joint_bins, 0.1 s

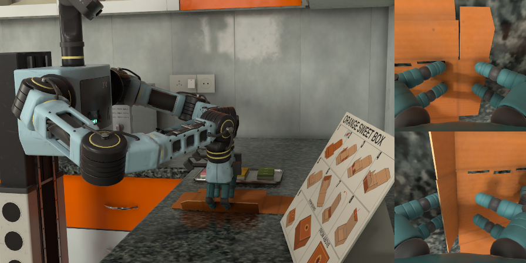R joints 63 34 -68 97 77 -86 -33, 479 -75 879, 0 25 -97, 0 97 25, 38, tips 19 -28 112, 19 27 111, -19 27 111, -19 -28 112. L joints 67 28 -77 97 69 -98 -24, 456 89 858, 0 7 -100, 0 100 7, 36, tips 19 26 110, 19 -26 111, -19 -27 111, -19 26 111. Torso joints 672. Base. Camera 723 -1338 1283, -23 96 -16, 97 23 -2

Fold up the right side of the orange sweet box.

125 128 131 129 130 134 127 85 128 128 128 128 128 128 128 128 128 128 128 128 128 128 128 128 128 128 128 96 128 128 128 128 128 128 128 128 128 128 128 128 128 128 128 128
